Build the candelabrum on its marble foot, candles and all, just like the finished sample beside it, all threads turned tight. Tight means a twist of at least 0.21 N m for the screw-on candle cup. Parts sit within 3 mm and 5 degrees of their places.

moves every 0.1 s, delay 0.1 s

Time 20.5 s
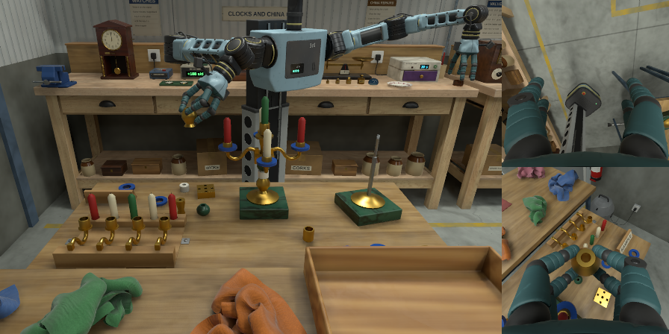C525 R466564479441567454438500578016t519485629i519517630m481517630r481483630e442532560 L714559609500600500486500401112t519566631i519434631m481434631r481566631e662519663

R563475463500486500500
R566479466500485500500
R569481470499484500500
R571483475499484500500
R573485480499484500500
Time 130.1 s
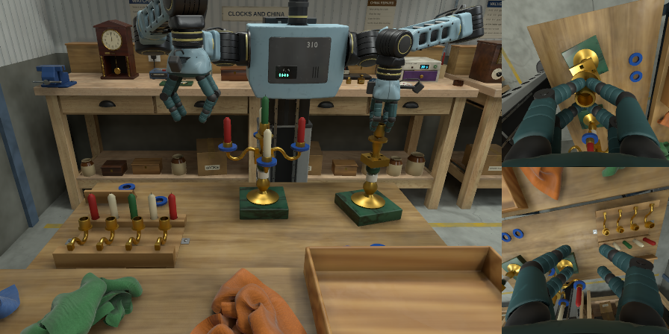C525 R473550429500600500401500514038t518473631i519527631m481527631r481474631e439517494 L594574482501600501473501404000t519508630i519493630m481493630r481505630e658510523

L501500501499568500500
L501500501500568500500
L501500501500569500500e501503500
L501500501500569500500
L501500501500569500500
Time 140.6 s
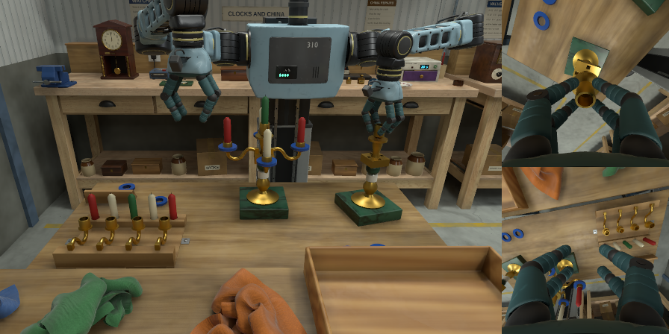C525 R473550429500600500401500514038t518473631i519527631m481527631r481474631e439516494 L594575482500600500428500569017t518517631i519484631m481483631r481517631e659514523

L500500501500431500500e499495500
L500499501500431500500
L500499501500431500500
L500499501500431500500
L500500501500432500500e498495499
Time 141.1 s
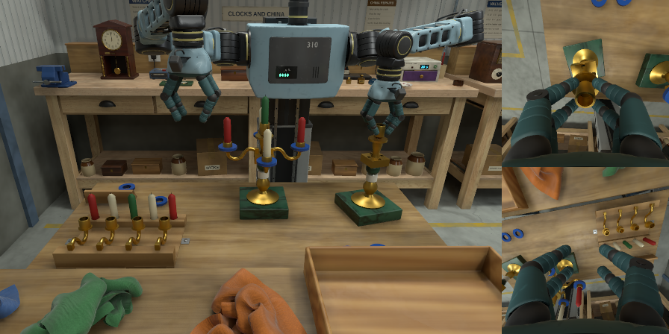C525 R473550429500600500401500514038t518473631i519527631m481527631r481474631e439517494 L594575482500600500404500472017t518517631i519484631m481483631r481517631e658512523

L500500501500432500500
L500500501500431500500
L501499501500431499500e498494500
L501499501500431499500
L500499501500432500500
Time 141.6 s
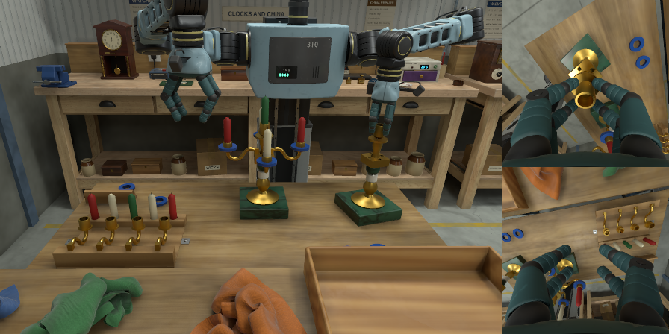C525 R473550429500600500401500514038t518473631i519527631m481527631r481474631e439517494 L594575482501600500476501403017t518517631i519484631m481483631r481517631e658510523

L499500502500431500500e498494500
L500500501500431500500
L500500501500431500500
L500499501500432500500e498494500
L500499501500432500500t500494500i500505500m500505500r500495500
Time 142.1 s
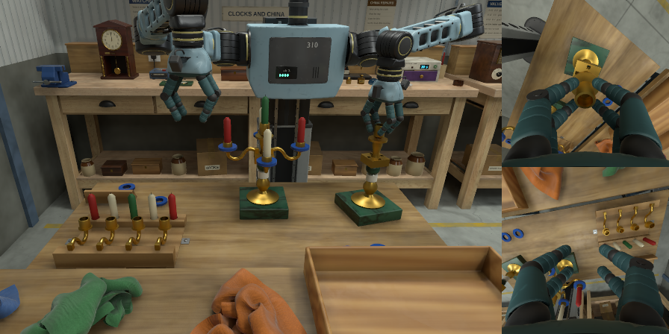C525 R473550429500600500401500514038t518473631i519527631m481527631r481474631e439517494 L594575482500600501565500424017t518517631i519484631m481483631r481517631e657508523

L500499501500431500500
L500500501500432500500t500494500i500505500m500505500e498494501
L501500501500440500500t500494500i500505500m500505500r500495500
L500500501500452500500t500499499i500505500m500505500r500495500
L500499501500470500500i500505500m500505500
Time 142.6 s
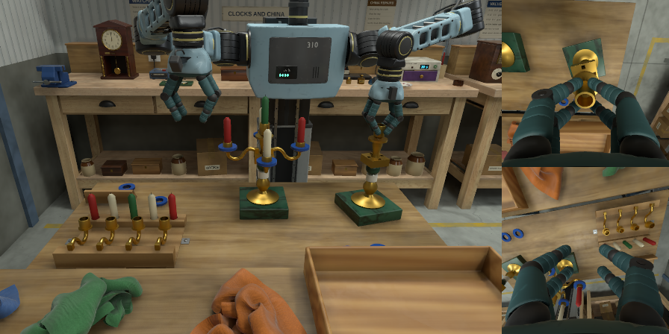C525 R473550429500600500401500514038t518473631i519527631m481527631r481474631e439517494 L594575482500600501598500518004t518510632i519490631m481489631r481510631e656506524

Li500505500m500500499r500495500
Lt500499500i500503500m500502499r500496500
Lt500495499i500506497m500508497r500493497
Lt500491497i500512494m500515494r500488494
L500500501500502500500t500489495i500516491m500518492r500484491
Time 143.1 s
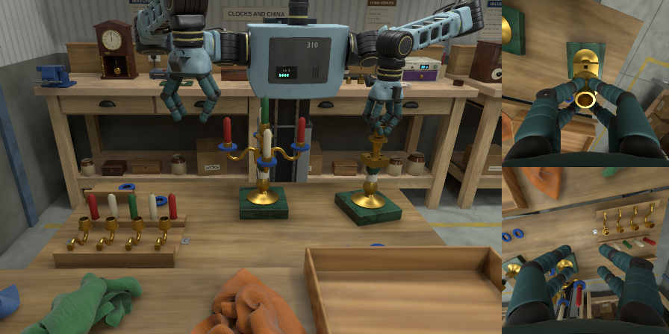C525 R473550429500600500401500514038t518473631i519527631m481527631r481474631e439517494 L594575482500600501595500530000t518509631i519493631m481491631r481507631e656505524

L500500501500514500500
L500499501500529500500t500490496i500515492m500516492r500485492
L501499501500546500500e500502498
L501499501500558500500
L501499501500566500500
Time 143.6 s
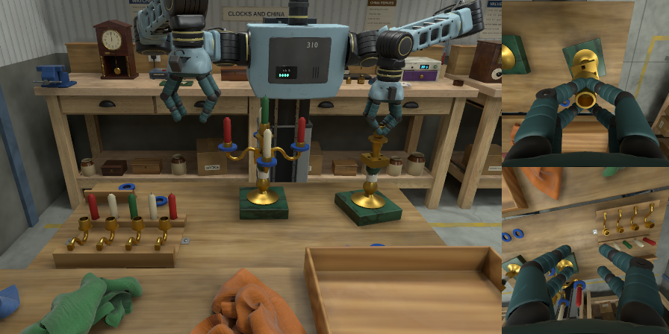C525 R473550429500600500401500514038t518473631i519527631m481527631r481474631e439517494 L594575482500600501600500493000t519507630i519494630m481494630r481506630e657506524

L501499501500568500500
L501499501500569500500e501504498
L501499501500569500500
L501499501500569500500
L501499501500569500500e501504499
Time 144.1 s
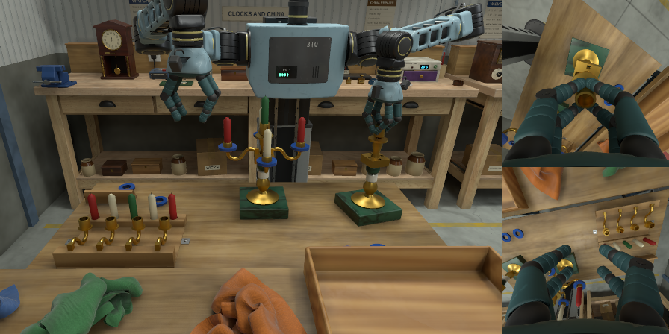C525 R473550429500600500401500514038t518473631i519527631m481527631r481474631e439516494 L594575482501600501535501406000t519506630i519494630m481494630r481506630e657509523

L501499501500569500500
L500499501499569500500
L500499501500569500500e501503499
L501499501500569500500
L500499501500568500500
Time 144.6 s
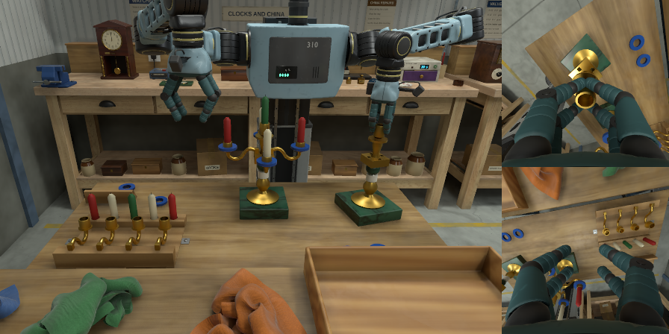C525 R473550429500600500401500514038t518473631i519527631m481527631r481474631e439517494 L594575482501600500445501417000t519506630i519494630m481494630r481506630e658511523

L500499501500568500500e502504500
L500499501500569501500
L500499501500569501500
L500499501500569500500e501503500
L500499501500569500500
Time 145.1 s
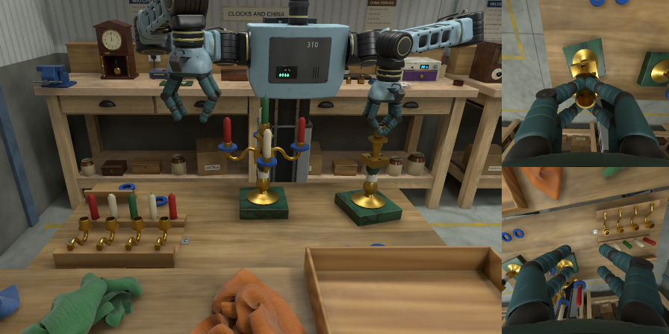C525 R474550429500600500401500514038t518473631i519527631m481527631r481474631e439517494 L594575482500600500401500516000t519506630i519494630m481494630r481506630e658513523

L500499501500569500500
L500499501500569500500i500515492e502503500
L500499501500569500500
L500499501500569500500
L500499501500569500500e500502499
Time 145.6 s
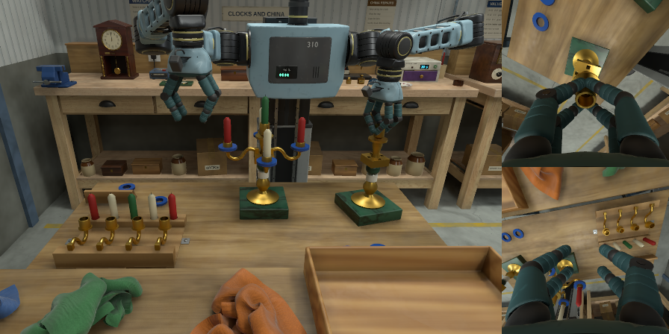C525 R473550429500600500401500514038t518473631i519527631m481527631r481474631e439516495 L594575482500600500465500594000t519506630i519494630m481494630r481506630e659515523

L500499501500568500500
L500499502500569500500
L500499502500567500500
L500500501500560500500t499497498i500509495m500509495r500491495e500501499
L500499501500548500500t499504500i500498499m500498499r500502499
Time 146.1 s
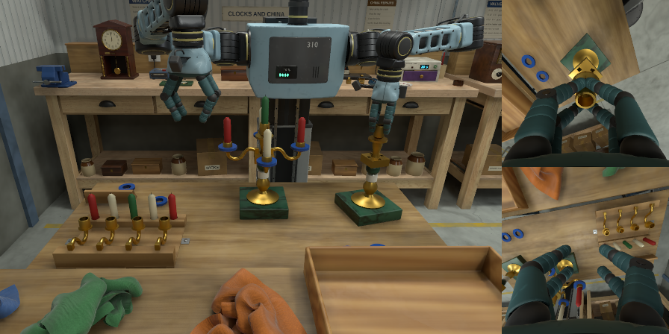C525 R473550429500600500401500514038t518473631i519527631m481527631r481474631e439516495 L594575482500600500554500584000t519506630i519494630m481494630r481506630e659516522

L500499502500530500500t499510501i500490500m500491500r500509500
Lt499510501i500489501m500490501r500510501
L501499501500504500500t499509501i500489501m500490501r500510501
L501500501500501500500t500504501i500494501m500494501
Lt500500501i500499500m500498500r500502500
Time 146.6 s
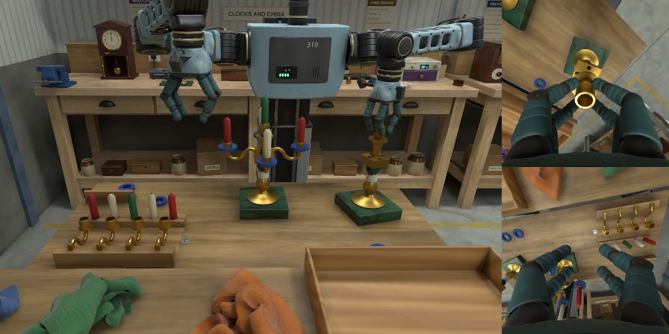C525 R473550429500600500401500514038t518473631i519527631m481527631r481474631e439517494 L594575482499600500579500561019t518517631i519483631m481484631r481517631e659516522

L500500501t500499500r500499500
L500499501500498500500m500501500
L500499501500486500500
L500499501500471500500
L500500501500454500500
L500500501500441500500e500498500
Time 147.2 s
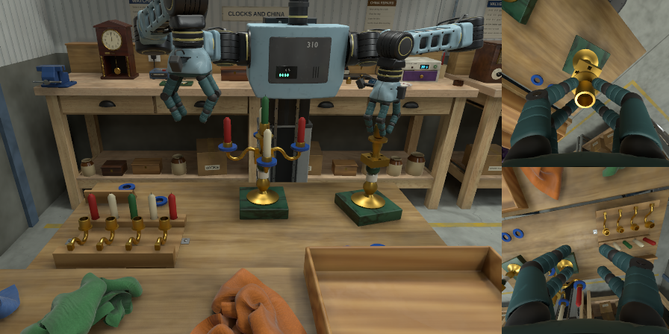C525 R473550429500600500401500514038t518473631i519527631m481527631r481474631e439517494 L594575482499600500570500572018t518517631i519483631m481483631r481517631e659516522

L500500501500434500500
L500499502500432500500e499496500
L500500502500432500500
L500499501499431500500e498494500
L500499501499431500500
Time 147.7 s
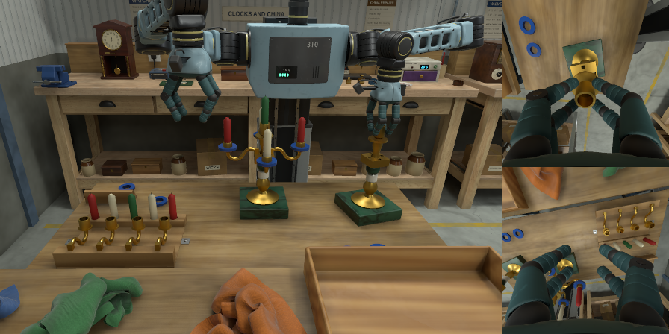C525 R473550429500600500401500514038t518473631i519527631m481527631r481474631e439516494 L594575482500600500482500598018t518517631i519483631m481483631r481517631e659515523

L500499501500431500500
L500500501500431500500
L500500501500431500500e498495499
L500500501500432500500
L500499501500432500500
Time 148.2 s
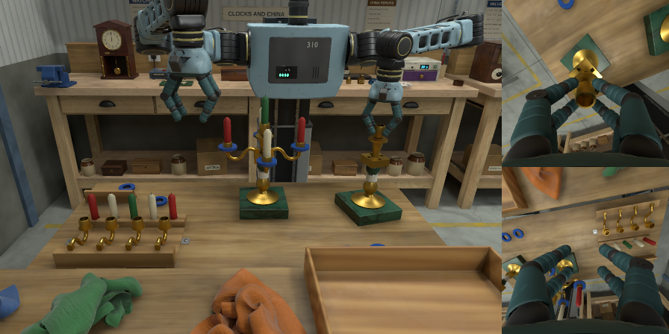C525 R473550429500600500401500514038t518473631i519527631m481527631r481474631e439517494 L594575482500600500403500523018t518517631i519483631m481483631r481517631e658513523

L500499501500431500500e498494499
L500500501500431500500
L500500502500431500500
L500500502500431500500
L500499501500431500500e498494500
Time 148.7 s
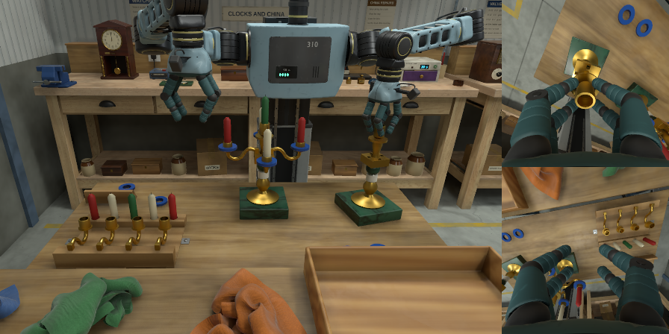C525 R473550429500600500401500514038t518473631i519527631m481527631r481474631e439516494 L594575482500600500424500435018t518517631i519483631m481483631r481517631e658512523

L500499501500431500500
L500499501500432499500
L500500501500432500500e497494499
L500500501500431500500
L500500501500431500500
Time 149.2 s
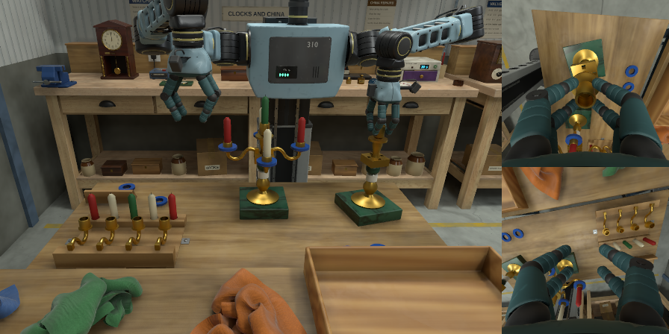C525 R473550429500600500401500514038t518473631i519527631m481527631r481474631e439516494 L594575482500600500517500402018t518517631i519483631m481483631r481517631e657509523

L500499501500431500500
L500499501500431500500t500495500i500505500m500505500r500495500e498494501
L501499501500431500500
L501500501500433500500t500495500m500505500
L500500501500441500500t500495500i500505500m500505500r500495500e498494500
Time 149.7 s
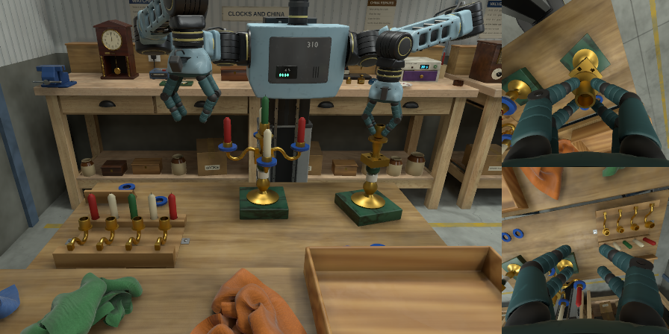C525 R473550429500600500401500514038t518473631i519527631m481527631r481474631e439517494 L594575482500600500594500466012t518513631i519486631m481486631r481514631e657507523

L500500501500452500500t500495500i500505500m500505500r500495500
L500499501500470500500t500497500i500505500m500505500
Lt500501500i500505500m500500499r500495500
Li500506500r500495500
L500500501500499500500t500495498i500505498m500506497r500495498
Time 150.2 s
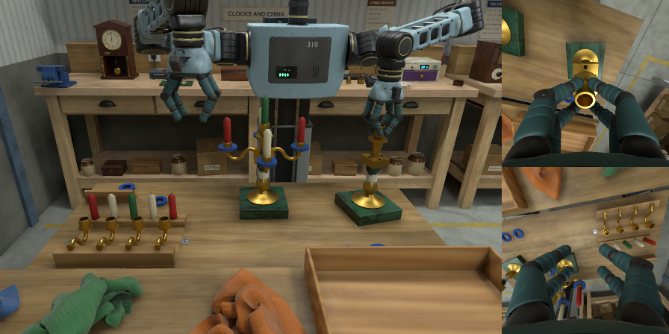C525 R473550429500600500401500514038t518473631i519527631m481527631r481474631e439516494 L594575482500600501595500530004t518511632i519491632m481489632r481509632e656505524

Lt500490496i500510495m500513495r500490495
Lt500487494i500515491m500518492r500485491
L500500501500503500500i500516491r500484491
L500499501500514500500r500486492
L500499501500529500500i500514493
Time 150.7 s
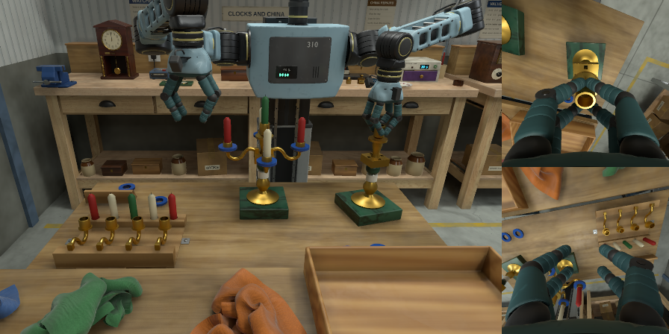C525 R473550429500600500401500514038t518473631i519527631m481527631r481474631e439516494 L594576482500600501595500530000t519507630i519494630m481493630r481506630e656506524

L501499501500546501500
L501499501500558501500e501502500
L501499501500565500500
L500499501499568500500
L500499501499569500500
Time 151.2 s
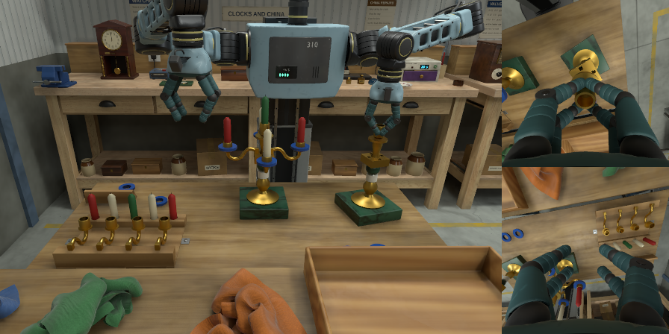C525 R473550429500600500401500514038t518473631i519527631m481527631r481474631e439516494 L594576482500600501593501464000t519506630i519493630m481493630r481506630e657507524

L501499501500569500500
L501499501500569500500e500504498
L500499501500569500500
L500499501499569500500
L501499501499569500500
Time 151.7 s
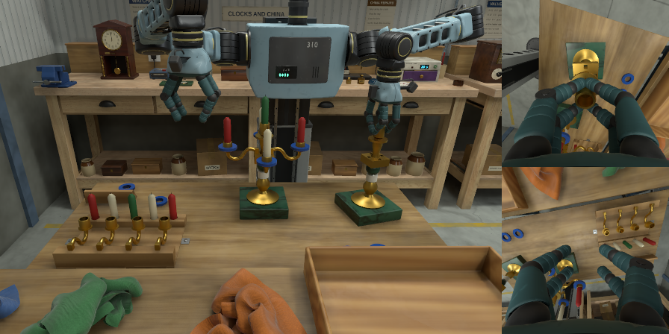C525 R473550429500600500401500514038t518473631i519527631m481527631r481474631e439517494 L594576482500600501505501400000t519506630i519493630m481494630r481506630e658510523

L501499501500569500500e500502499
L500499501500569500500
L500499501500569500500
L500499501499569500500
L500499501499569500500e502505500
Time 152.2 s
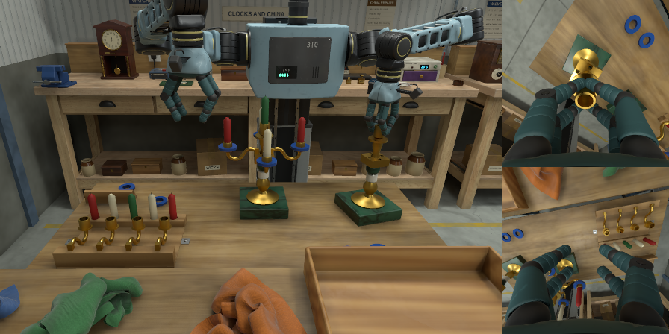C525 R473550429500600500401500514038t518473631i519527631m481527631r481474631e439517494 L594576482501600500422501437000t519506629i519494630m481494630r481506630e658512523

L500499501500569500500
L500499501500569500500e501502500
L500499501500569500500
L500499501500569500500
L500499501500569500500e501503500
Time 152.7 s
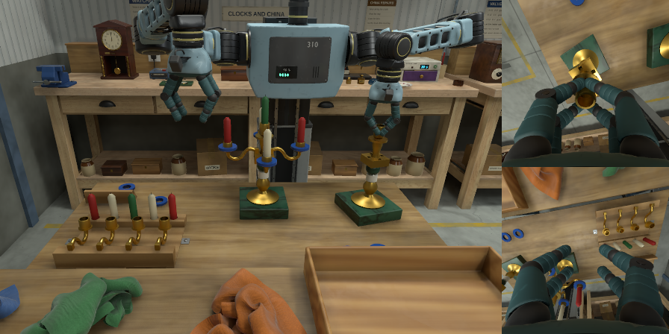C525 R473550429500600500401500514038t518473631i519527631m481527631r481474631e439516494 L594576482500600499411500546000t519506630i519494630m481494630r481506630e659514523

L500499501500568500500
L500499501500568500500
L500499501500569500500e501504499
L500499501500569500500
L500499501500569500500
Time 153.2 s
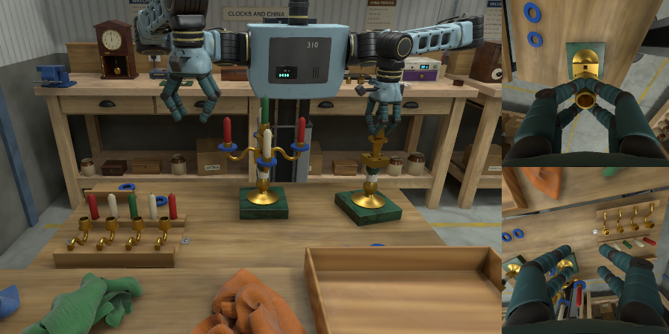C525 R473550429500600500401500514038t518473631i519527631m481527631r481474631e439517494 L594576482500600499484500599000t519506630i519494630m481494630r481506630e659515523

L500499501500567500500r500486493e500501499
L500499501500560500500t499496498i500508495m500508496r500492496
L500499501500549500500t499504500i500498499m500498499r500502499
L500499501500530500500t499509502i500491501m500491501r500509501
L500499501500514500500t499510501i500490501m500490501r500510501
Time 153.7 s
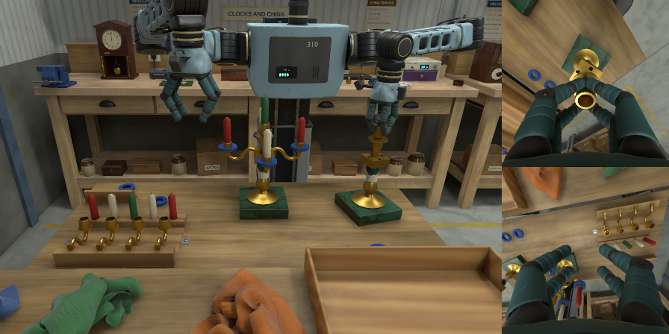C525 R473550429500600500401500514038t518473631i519527631m481527631r481474631e439516495 L594576482499600500571501570000t519507630i519493630m481493630r481507630e659516522

Lt500509501i500490501m500489501r500510501
Lm500495501
Lt500501500i500498500r500502500
L501500502500498500500t500499500i500501500m500501500r500499500
L501500502500486500500
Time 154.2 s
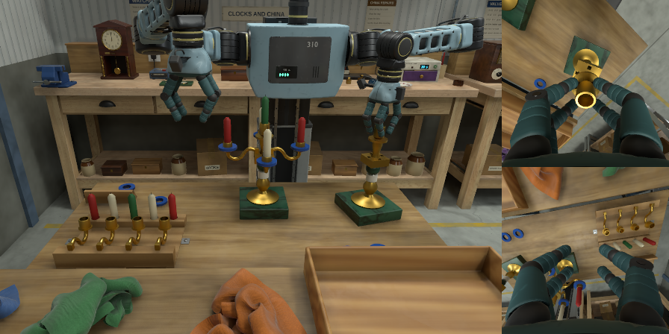C525 R473550429500600500401500514038t518473631i519527631m481527631r481474631e439516494 L594576482499600500579501561020t519518631i519482631m481482631r481518631e659517522

L500500502500471500500
L500499501500454500500e498496499
L500499501500442500500
L500499501500435500500
L500500501500432500500e499495500
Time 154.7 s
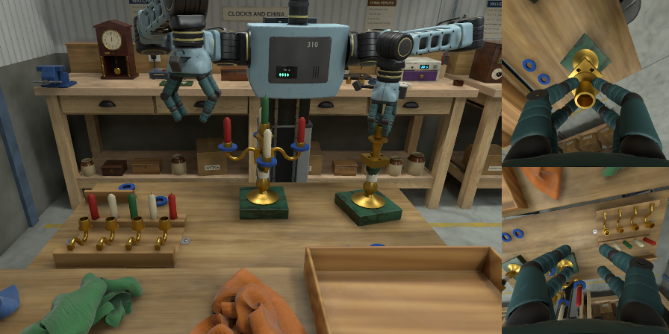C525 R473550429500600500401500514038t518473631i519527631m481527631r481474631e439516494 L594576482500600500543500590018t519517631i519483631m481483631r481517631e659516523

L500500501500431500500
L500499501500431500500
L500499501500431500500
L500499501499432500500e499496500
L500500501499432500500
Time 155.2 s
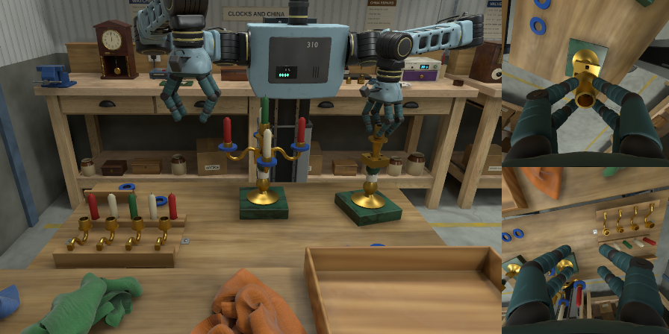C525 R473550429500600500401500514038t518473631i519527631m481527631r481474631e439517494 L594576482500600500444500583018t519517631i519483631m481483631r481517631e659515523

L500500501500432500500
L500500501500431500500e498494499
L500499501500431500500
L500499501500431500500
L500499502500431500500
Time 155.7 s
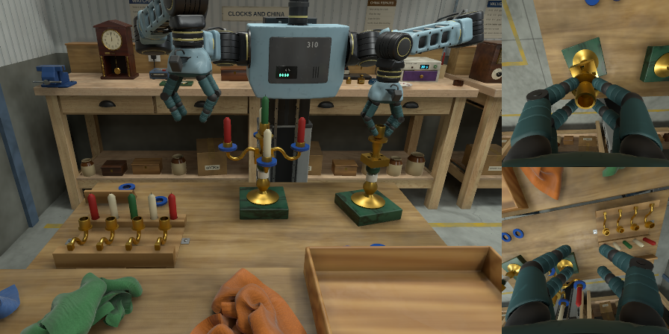C525 R473550429500600500401500514038t518473631i519527631m481527631r481474631e439517494 L594576482500600500402500483018t519517631i519483631m481483631r481516631e658512523

L500500502500431500500e498495499
L500500501500432500500
L500500501500432500500
L500499501500432500500e498495500
L500499501500431500500
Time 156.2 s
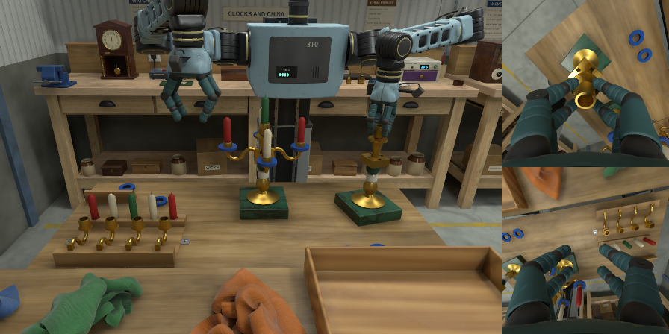C525 R473550429500600500401500514038t518473631i519527631m481527631r481474631e439516494 L594576482500600500465500406018t519517631i519483631m481483631r481516631e658511523

L500499501500431500500
L500500501500431500500e498494500
L500500501500432500500
L501500501500432500500
L500499501500431500500t500496500i500505500m500505500r500495500
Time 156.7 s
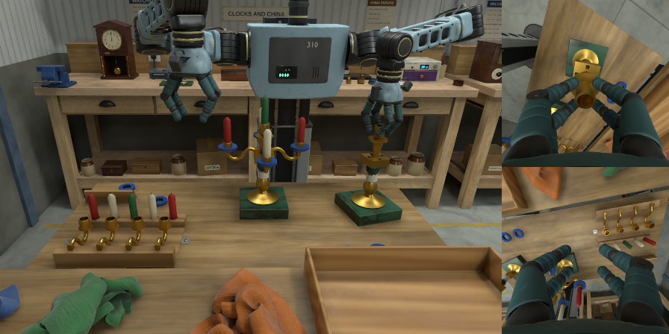C525 R473550429500600500401500514038t518473631i519527631m481527631r481474631e439517494 L594576482500600500564500423018t519517631i519483631m481483631r481516631e657508523

L501499501500431500500e497494500
L500499501500433500500t500496500i500505500r500495500
L500500501500441500500t500496500i500505500m500505500r500495500
L500500501500452500500t500496500i500505500m500505500r500495500
L500500501500470500500t500496500i500501500r500495500
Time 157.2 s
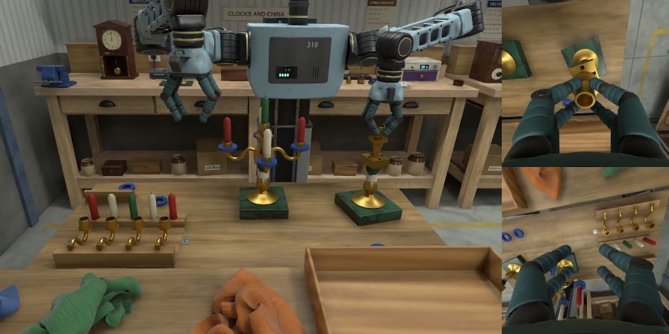C525 R473550429500600500401500514038t518473631i519527631m481527631r481474631e439517494 L594576482500600500600500503008t519512631i519489631m481488631r481511631e657507524

Lt500499500i500498500m500499500r500495500
L500500501500496501500t500495498i500508497m500508497r500492497
Lt500484492i500526486m500525486r500476486
Lt500475485i500538473m500538473r500465473
L500499501500502500500t500480489i500530480m500530480r500471480
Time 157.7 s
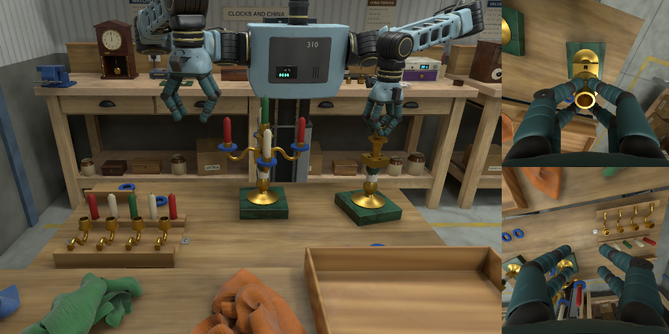C525 R473550429500600500401500514038t518473631i519527631m481527631r481474631e439517494 L594576482499600500596501529000t519506629i519495630m481494630r481505630e657507524

L501498501500514499500t499486492m500525483e499497499
L501498502500529500500
L501498502500547500500t498484490i500530477m500527479r500470477
L501498502500560500500t498482488i500534473m500530476r500466473
L501498501500568500500t498479486i500536469m500533472r500464469e500503498
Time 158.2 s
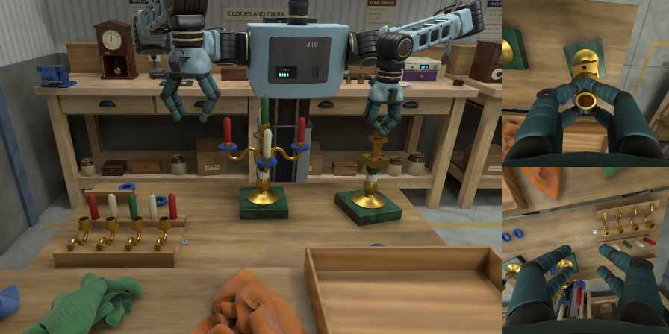C525 R473550429500600500401500514038t518473631i519527631m481527631r481474631e439516495 L594576482500600501600501491000t520502627i519496629m481498628r481504630e657508523

L501498501499571500500
L501498501499571500500i500537468
L501498501499571500500
L501498501500570500500r500463468e500503498
L501498501500570500500
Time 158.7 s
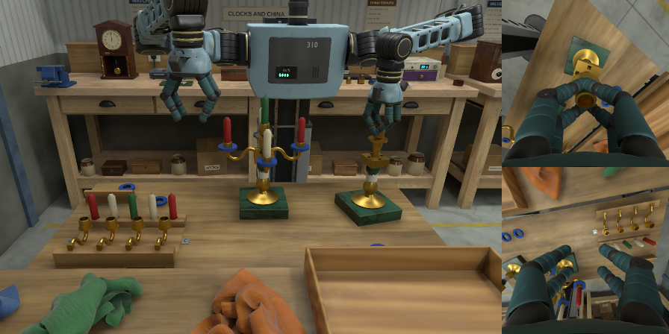C525 R473550429500600500401500514038t518473631i519527631m481527631r481474631e439517494 L594576482500600501550501413000t520501627i519495630m481499628r481504630e657510523

L501498501500570500500
L501498501499571500500
L501498501499571500500m500533472r500462467e500503499
L501498501499571500500
L501498500500570500500
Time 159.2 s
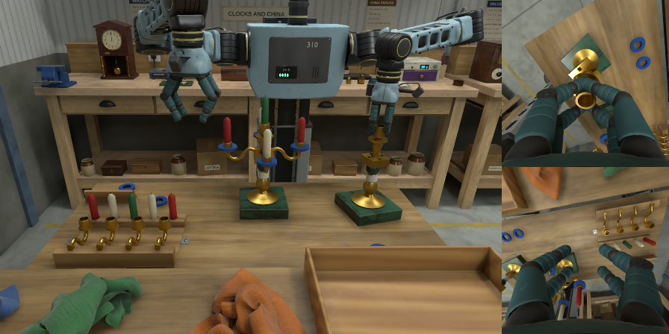C525 R473550429500600500401500514038t518473631i519527631m481527631r481474631e439517494 L594576482501600500448501415000t520501627i519494631m481499628r481505631e658512523

L500498500500569500500i500539466e501503499
L500498500500559500500
L500498500499547500500i500539466
L500498501499533500500r500460465
L500498501499523500500
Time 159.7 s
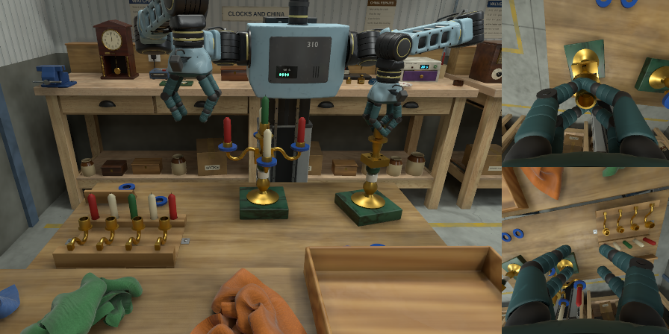C525 R474550429500600500401500514038t518473631i519527631m481527631r481474631e439516494 L594576482501600500400501498000t520500626i519494631m481501627r481507632e658513522

L499498501500514500500
Li500541465
Lr500458464
hold
hold
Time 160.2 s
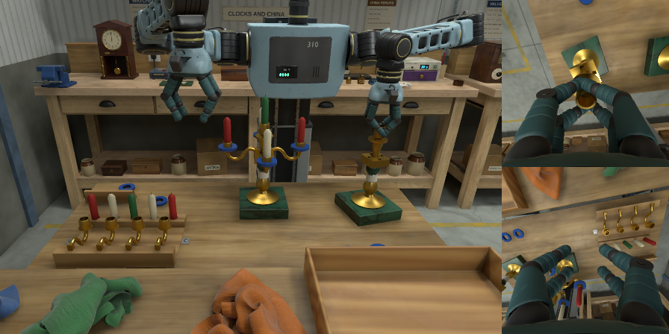C525 R474550429500600500401500514038t518473631i519527631m481527631r481474631e439516494 L594576482501600500401501514000t520499626i519493632m481501627r481508632e658514522

L499498501500512500500
L499498501500525500500
L499498501500539500500e500499500
L499498501500548501500
L499498501500547500500m500530474
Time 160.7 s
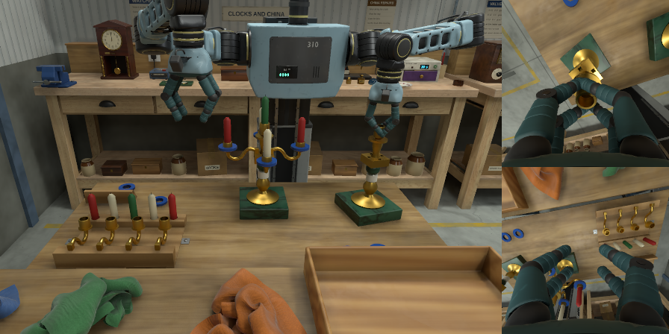C525 R474550429500600500401500514038t518473631i519527631m481527631r481474631e439516495 L594576482500600500413500550000t520499626i519492632m481502627r481509632e659514522

L499497501500540500500i500542464r500457463
L499497501499526500500
hold
Lt498483488
hold
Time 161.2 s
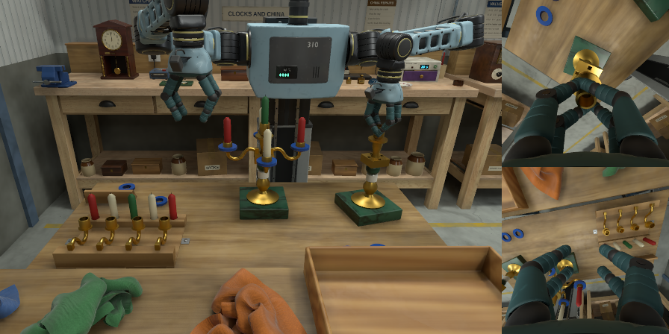C525 R474550429500600500401500514038t518473631i519527631m481527631r481474631e439516495 L594576482500600499437501578000t520498626i519492632m481503626r481510632e659515523

hold
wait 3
L499498502500511500500
L499498502500522500500
L499498501500535500500e499499499
L500498501500542500500
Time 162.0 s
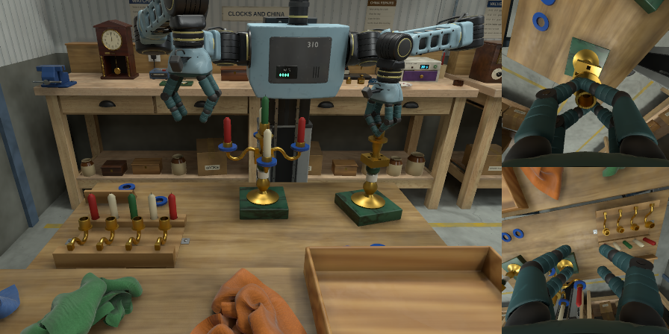C525 R474550429500600500401500514038t518473631i519527631m481527631r481474631e439516495 L594576482500600499455500589000t520498626i519492632m481503626r481510632e659515523

L500498502500541500500
L500498502500535500500
L499498502500523500500
hold
hold
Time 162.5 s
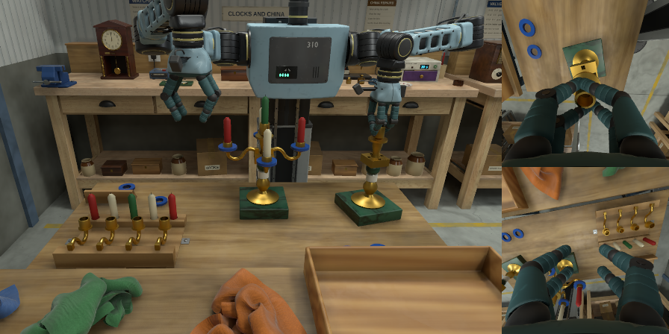C525 R473550429500600500401500514038t518473631i519527631m481527631r481474631e439517495 L594576482499600499497501600000t520498625i519491632m481504626r481510633e659516523

hold
hold
hold
L500499502500513500500
L500499502500528500500
L500499501500545500500e498499498
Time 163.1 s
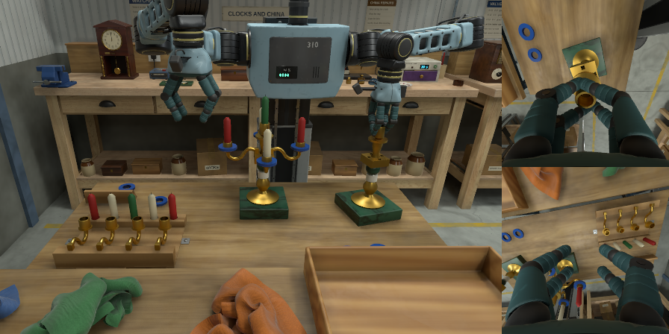C525 R473550429500600500401500514038t518473631i519527631m481527631r481474631e439517495 L594576482499600499506501600000t520498625i519491632m481504626r481510633e659516523

L500499502500554500500
L500499502500553500500
L500499502500545500500
L500499501500529499500i500543463
L500499501500515499500
